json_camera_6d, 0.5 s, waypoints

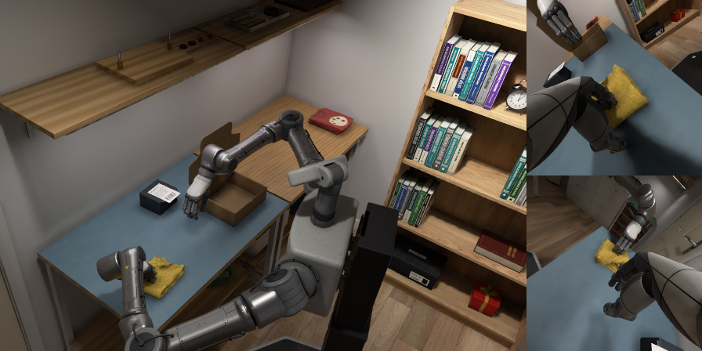R -251 143 1839, -11 79 60, -54 47 -71, 34, tips 14 26 135, 25 76 136, 6 76 136, -12 76 132. L -422 394 1664, -10 79 61, -46 51 -73, 67, tips 12 -10 134, 25 -93 135, 7 -93 135, -12 -93 132. Base. Camera 2161, 10 -79 -60
{"right": {"position": [-0.251, 0.143, 1.839], "rotation": [0.838, 0.396, -0.375, -0.535, 0.465, -0.705], "gripper": 0.034, "thumb": [0.014, 0.026, 0.135], "index": [0.025, 0.076, 0.136], "middle": [0.006, 0.076, 0.136], "ring": [-0.012, 0.076, 0.132]}, "left": {"position": [-0.422, 0.394, 1.664], "rotation": [0.880, 0.353, -0.318, -0.465, 0.505, -0.727], "gripper": 0.067, "thumb": [0.012, -0.010, 0.134], "index": [0.025, -0.093, 0.135], "middle": [0.007, -0.093, 0.135], "ring": [-0.012, -0.093, 0.132]}, "base": [0.000, 0.000, 0.000]}

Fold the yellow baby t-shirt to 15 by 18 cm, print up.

{"right": {"position": [-0.251, 0.143, 1.840], "rotation": [0.838, 0.396, -0.375, -0.535, 0.465, -0.705], "gripper": 0.034, "thumb": [0.014, 0.026, 0.135], "index": [0.025, 0.076, 0.136], "middle": [0.006, 0.076, 0.136], "ring": [-0.012, 0.076, 0.132]}, "left": {"position": [-0.437, 0.414, 1.648], "rotation": [0.880, 0.352, -0.318, -0.462, 0.486, -0.742], "gripper": 0.067, "thumb": [0.012, -0.010, 0.134], "index": [0.025, -0.090, 0.135], "middle": [0.006, -0.092, 0.136], "ring": [-0.012, -0.093, 0.132]}, "base": [0.000, 0.000, 0.000]}
